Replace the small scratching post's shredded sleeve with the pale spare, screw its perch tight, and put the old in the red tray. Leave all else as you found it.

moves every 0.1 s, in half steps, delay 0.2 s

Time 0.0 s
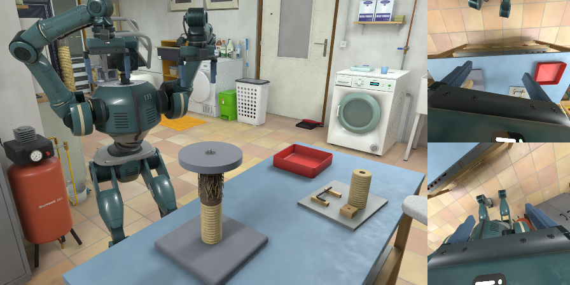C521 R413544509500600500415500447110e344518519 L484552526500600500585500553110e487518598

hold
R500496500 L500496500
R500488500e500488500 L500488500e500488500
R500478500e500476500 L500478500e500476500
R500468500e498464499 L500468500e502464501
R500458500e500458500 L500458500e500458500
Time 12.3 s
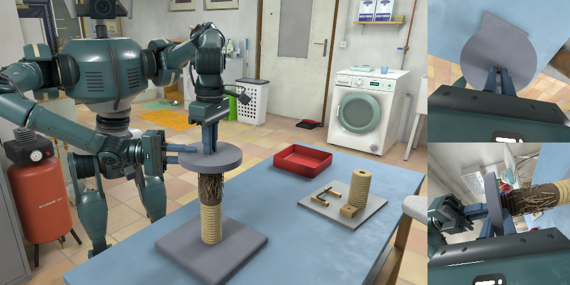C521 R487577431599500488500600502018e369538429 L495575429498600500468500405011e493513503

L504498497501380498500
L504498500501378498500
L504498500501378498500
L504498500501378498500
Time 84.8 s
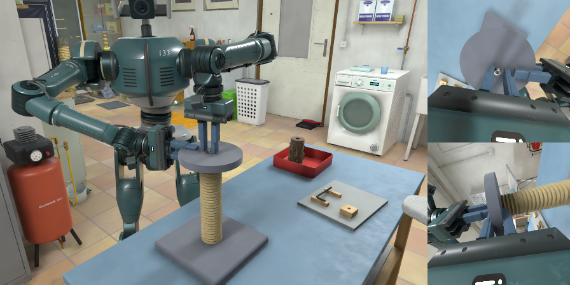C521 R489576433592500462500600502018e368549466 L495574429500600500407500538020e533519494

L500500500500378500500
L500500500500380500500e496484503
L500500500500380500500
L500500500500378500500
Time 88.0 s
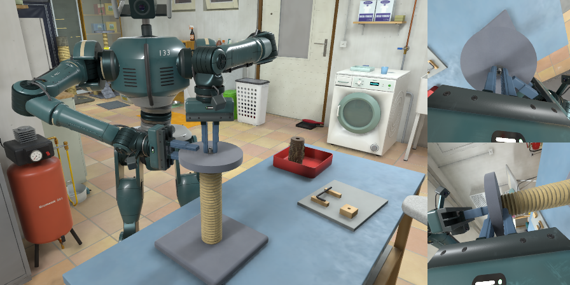C521 R489576433592500462500600502018e368549466 L495575429499600500402500522012e534519494

L493500501500624500500
L493500501500624500500
L493500501500624500500
L492500502500624500500
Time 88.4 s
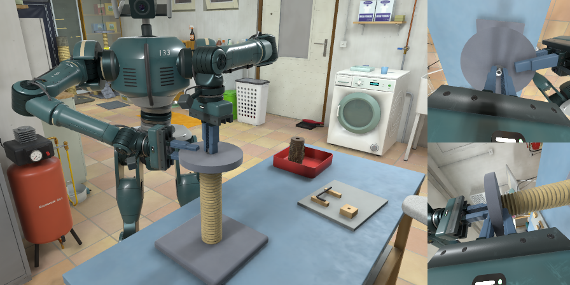C521 R489576433592500462500600502018e368549466 L495575429500600500455500589012e534521494

L492500502500624500500
L492500502502624501500
L494500503502624501500e497504496
L494500503502624501500
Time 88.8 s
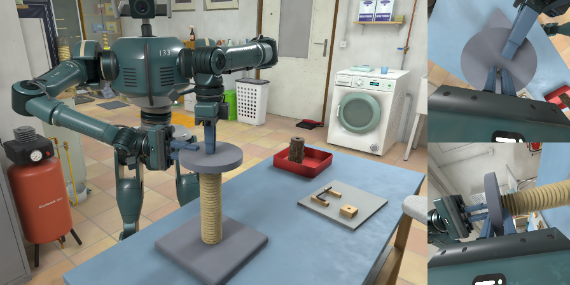C521 R489576433592500462500600502018e368549466 L495575429500600499531501595012e534522494

L494500503502624501500
L494500503502624501500
L493500505503624499500
L494500506501622498500
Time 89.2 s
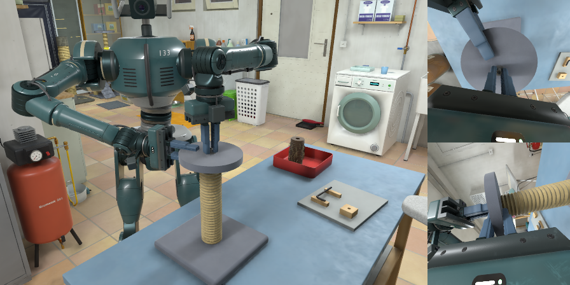C521 R489576433592500462500600502018e368549466 L495575429500600499593501536012e535524494

L495500504500584500500
L495500504502536501500
hold
hold
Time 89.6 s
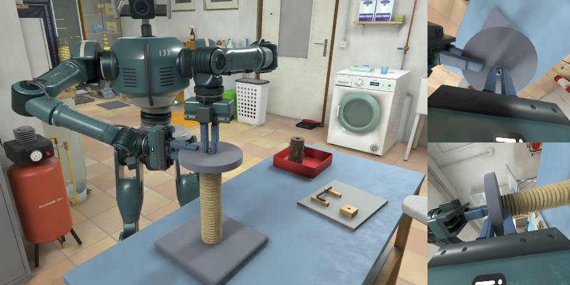C521 R489576433592500462500600502018e368549466 L495575429500600499595500468012e535525493

L499498502500500500500
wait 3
L499498502500500500510
L499498502500500500508
hold
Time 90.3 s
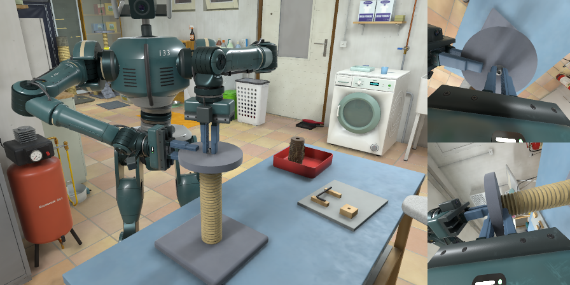C521 R489576433592500462500600502018e368549466 L495575429500600499594500467013e535525493

L499502502502472501500
L498502504502424501500
L496502503500390500500
L497500501500380500500
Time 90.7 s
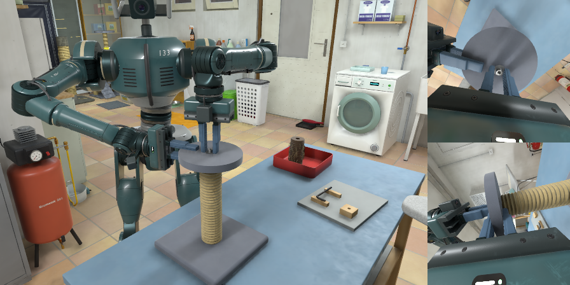C521 R489576433592500462500600502018e368549466 L495575429499600499598501482020e535525493

L500500500500378500500
L500500500500378500500
L500498500500380500500e497486501
L500498500500380500500
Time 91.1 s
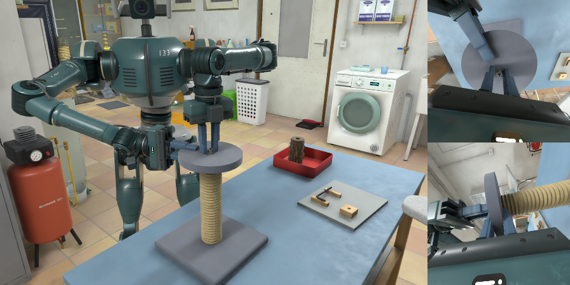C521 R489576433592500462500600502018e368549466 L494575429500600500584500555020e534525493

L500498500499378502500
L499500502499378502500
L500500500500378500500
L500500500500378500500
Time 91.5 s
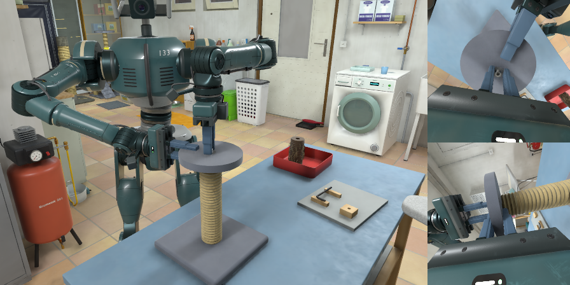C521 R489576433592500462500600502018e368549466 L494575429499600500510500599020e534523493

L498498499500378500500
L499498502500380500500e497488501
L499500502500380500500
L499500502500380500500
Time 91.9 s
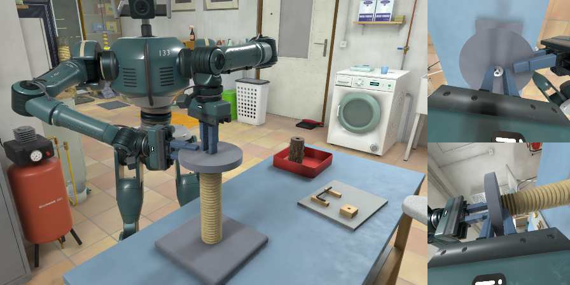C521 R489576433592500462500600502018e368549466 L494575429499600500429500571020e534522494

L499500502500378500500
L500498500500378500500
L500498500500380500500e496484503
L500500500500380500500
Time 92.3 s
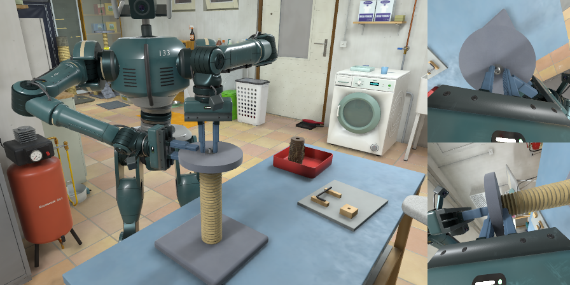C521 R489576433592500462500600502018e368549466 L494575430500600500402500479020e534520494

L500500500500378500500
L500500500499378502500
L500498500500380500500
L502498501500378500500
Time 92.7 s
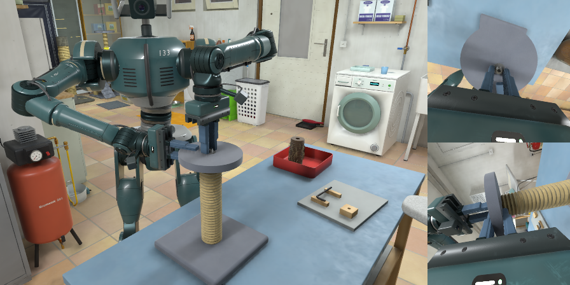C521 R489576433592500462500600502018e368549466 L494575430500600500445500416020e533517494

L499498502500378500500
L499500502500380500500e494482503
L500500500500410500500
L499500502500456500500
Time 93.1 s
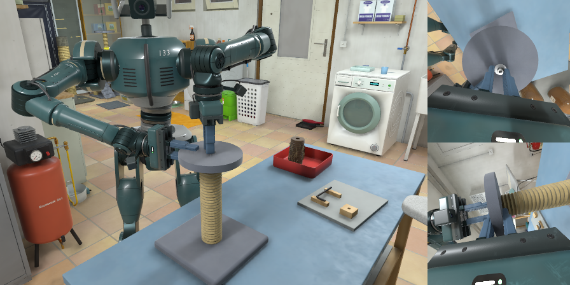C521 R489576433592500462500600502018e368549466 L494574430500600500531500405020e533515495

L499500502
hold
L499500502500502500480
hold
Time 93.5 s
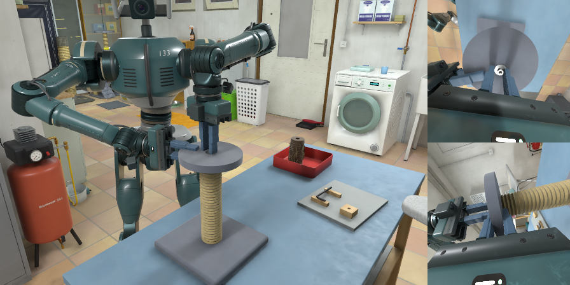C521 R489576433592500462500600502018e368549466 L494574429500600499566500425020e532513495

hold
hold
hold
L494500506502532501500
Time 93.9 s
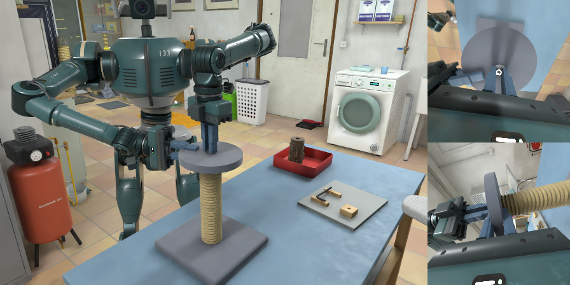C521 R489576433592500462500600502018e368549466 L495574429500600499566499425012e532513495

L495500504502580501500
L495500504503612499500
L495500504503622499500
L495500504502624501500
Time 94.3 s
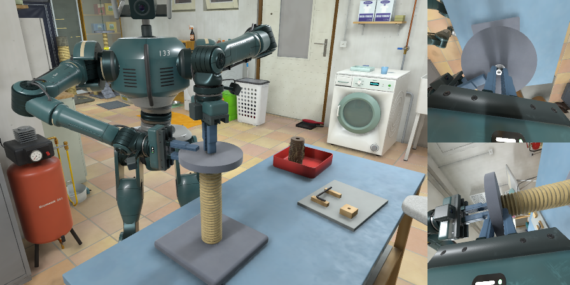C521 R489576433592500462500600502018e368549466 L495574429500600499535499406012e532514495

L495500504502624501500
L495500504502624501500
L495500504500624500500
L495500504500624500500e500506496
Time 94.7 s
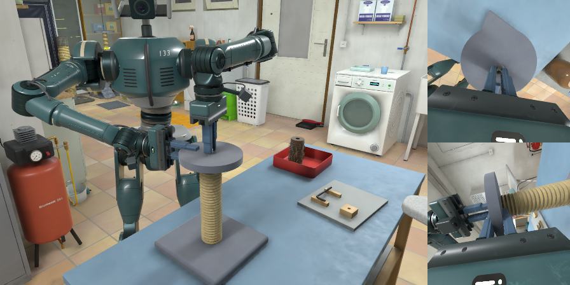C521 R489576433592500462500600502018e368549466 L495574429500600499440499420012e533518494

L494500503503626499500
L494500503503626499500
L494500503500624500500
L494500503500624500500
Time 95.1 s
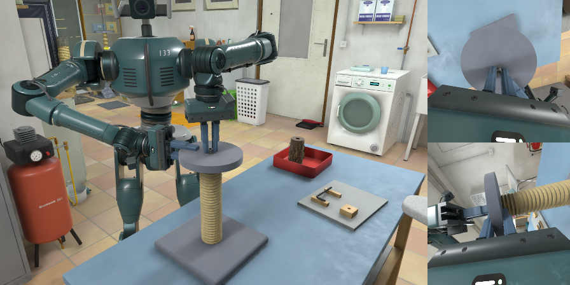C521 R489576433592500462500600502018e368549466 L495574429500600500401500485012e534519494

L494500503502624501500
L492500502502626501500
L492500502502624501500
L492500502502624501500e500504500
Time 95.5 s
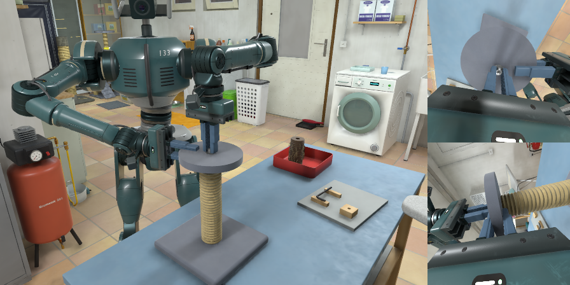C521 R489576433592500462500600502018e368549466 L495574429500600499435501576012e534522494

L492500502502624501500
L492500502502626501500
L493500505502624501500
L493500505502624501500
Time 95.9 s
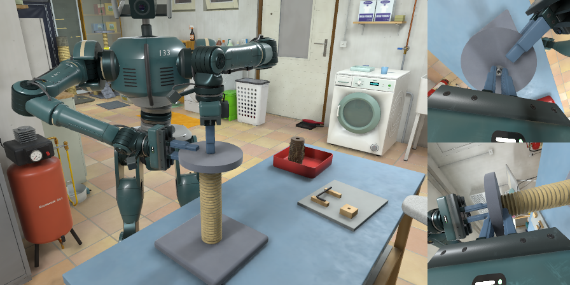C521 R489576433592500462500600502018e368549466 L495574429500600499518501598012e535523494

L493500505502624501500
L493500505502626501500
L493502505503626499500
L494502506503626499500e498500499
